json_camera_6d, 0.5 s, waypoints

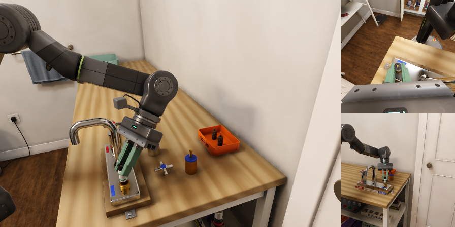R -117 136 528, -41 91 -7, -71 -27 65, 15. Camera 1262, -5 -90 -44
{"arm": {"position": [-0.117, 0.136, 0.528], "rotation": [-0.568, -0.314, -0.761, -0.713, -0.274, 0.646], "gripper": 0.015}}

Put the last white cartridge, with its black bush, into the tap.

{"arm": {"position": [-0.116, 0.146, 0.532], "rotation": [-0.568, -0.313, -0.761, -0.714, -0.274, 0.645], "gripper": 0.000}}
